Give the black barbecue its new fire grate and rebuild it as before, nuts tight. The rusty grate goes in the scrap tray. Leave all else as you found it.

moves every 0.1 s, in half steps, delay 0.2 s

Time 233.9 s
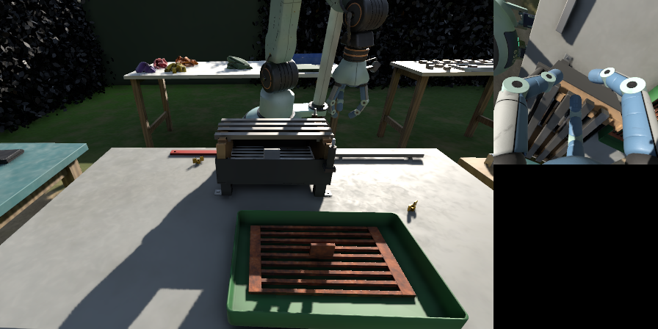C530 R574563434500599514494514401039t500473647i524514647m477513647e536459492

R603564540
R595572537
R585578534498500498500
R574584529
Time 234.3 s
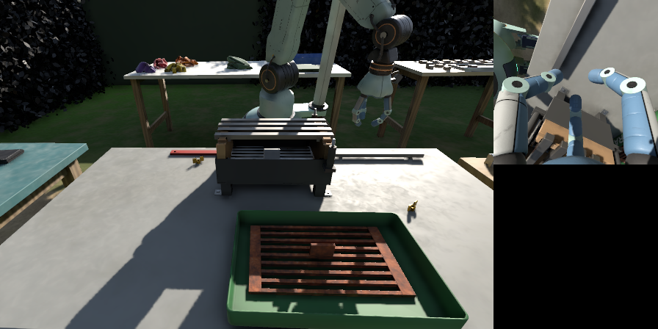C530 R597574443499599514495514401039t500473647i524514647m477513647e545462484

R558584524
R539576514
R521562508
R510544503
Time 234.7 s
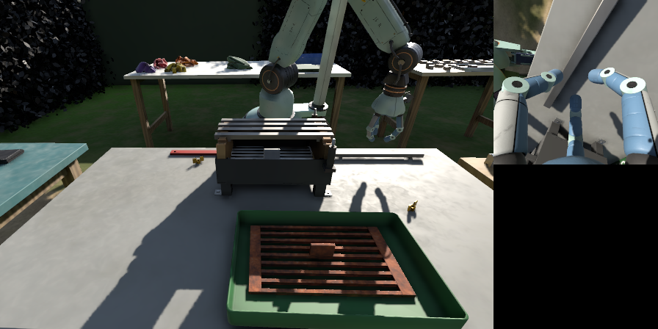C530 R613592450499599513495513401039t500473647i524514647m477513647e560469475

R502524500
R500510500
hold
hold
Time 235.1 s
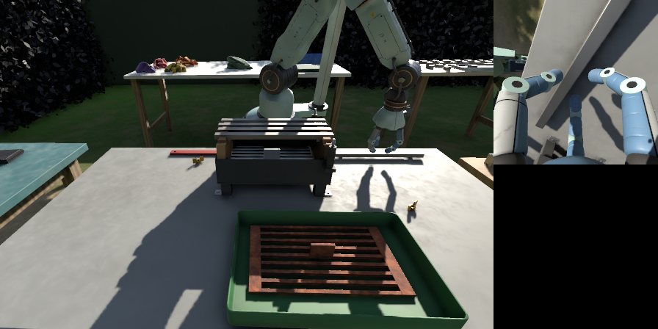C530 R616602451500599514495514401039t500473647i524514647m477513647e566473472

hold
R498508500
R498518500
R500526500
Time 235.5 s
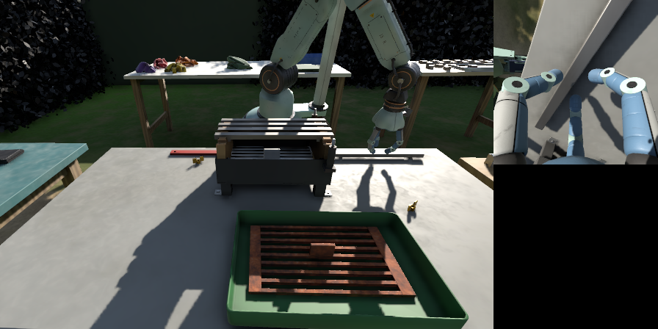C530 R616602451500599513495513401039t500473647i524514647m477513647e566473471

R500530500
R500526500
R500518500
hold
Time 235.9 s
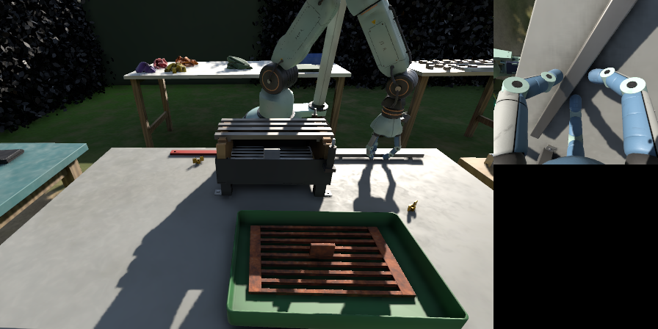C530 R615608451500599514495514401039t500473647i524514647m477513647e569476469

R500502500
Rm500501500
hold
Rt500507500i495497500m506497500
Rt500504499i497498499m504498499
Rt500511496i486492494m514492494
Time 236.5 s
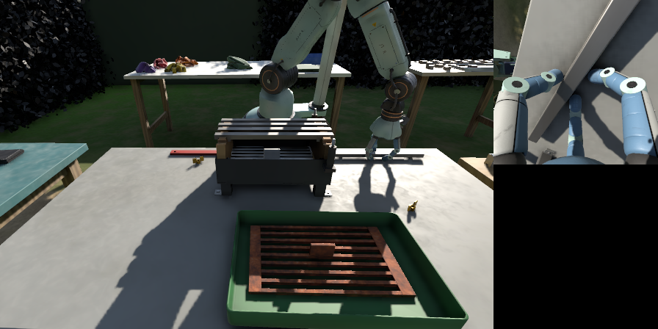C530 R615609451500599513495513401038t500473647i524514647m477513647e570477468

Rt500520490i477487486m523487486
Rt500526485i471483479m528484479
Rt500524486i479486484m522486483
Rt500526486i482485486m517485486
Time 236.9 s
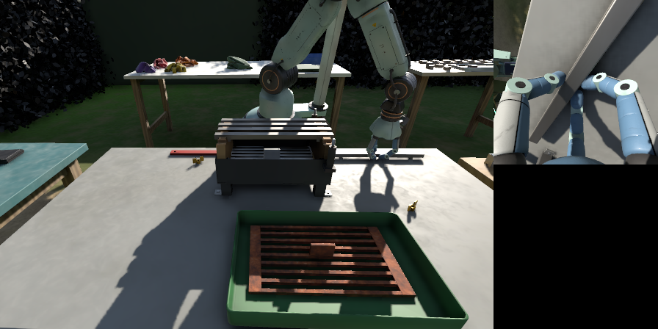C530 R615610451500599514495514401015t500478646i509509641m492508641e570477468

R500492498
R500486500i483485487
R500478500i483485486
R500474500
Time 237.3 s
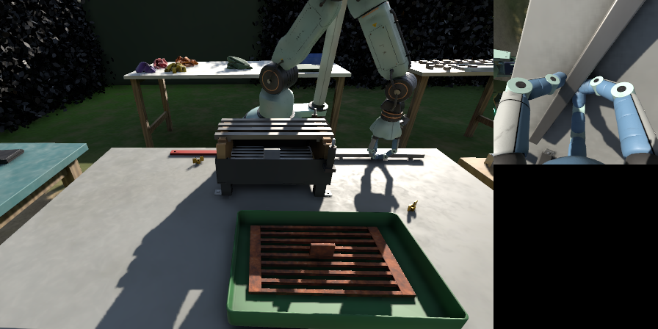C530 R615610451500599514495514401012t500479645i506509640m495509640e570477468

R500472500
R500478500
hold
hold
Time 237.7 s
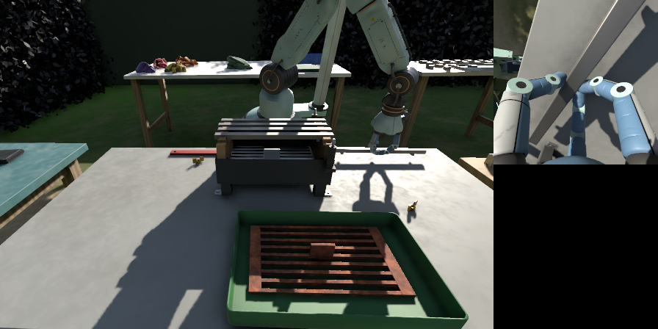C530 R615605451500599513495513401012t500479645i506509641m494509641e568475470

hold
R500486500
R500472500
R500454500
R500438500
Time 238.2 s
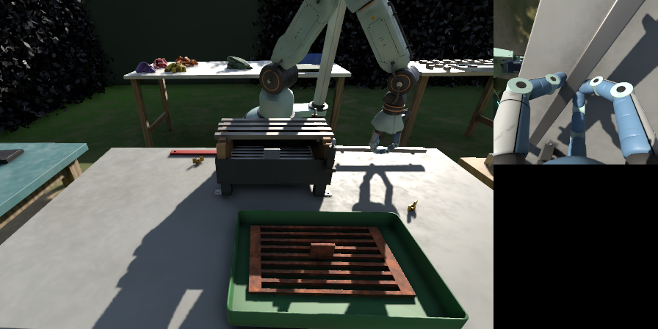C530 R616604451500599513495513401012t500479645i506509641m494509641e567474471

R500422500
R498412500
R496406498
R494406497
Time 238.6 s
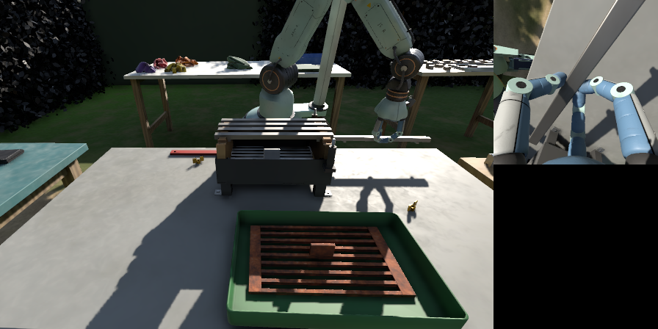C530 R616594451500599513495513401012t500479645i506509641m494509641e561469476

R485402493
R471402485
R452412475
R435428466502500500500
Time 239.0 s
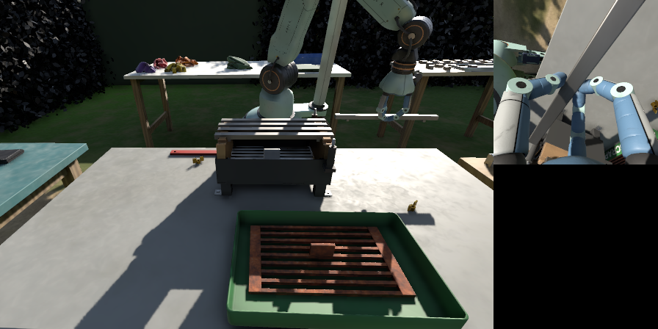C530 R614571450500599513495513401012t500479645i506509641m494509641e551464483

R416446456
R400462449502500500500
R391476446
R389484443
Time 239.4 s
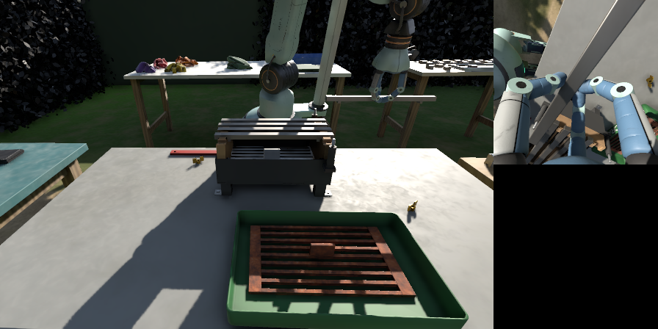C530 R600555443501599514495514401012t500479645i506509641m495509641e540460489

R389488443502498500500
R387490441
R387494441
R387498443500500500500
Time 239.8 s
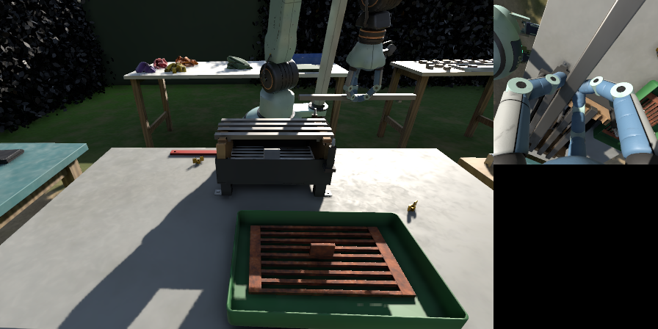C530 R579552432502599515495515401012t500479645i506509641m494509641e535459493

R387500443
R391502444
R395506444502500502500
R397512446
